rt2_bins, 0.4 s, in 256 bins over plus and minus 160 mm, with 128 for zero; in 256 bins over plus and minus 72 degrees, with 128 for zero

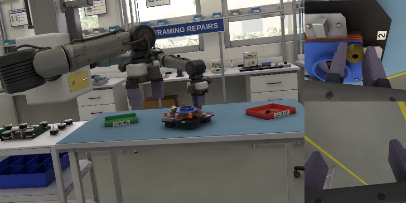R 470 -400 257, 0 0 -100, 47 88 0, 94. L 577 244 102, 0 0 -100, 73 -69 0, 26. Base. Camera 679 -1313 412, -20 96 -18, 98 19 -12

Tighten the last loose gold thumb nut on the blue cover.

0 128 128 128 128 128 128 0 128 128 128 128 128 44 254 128 128 128
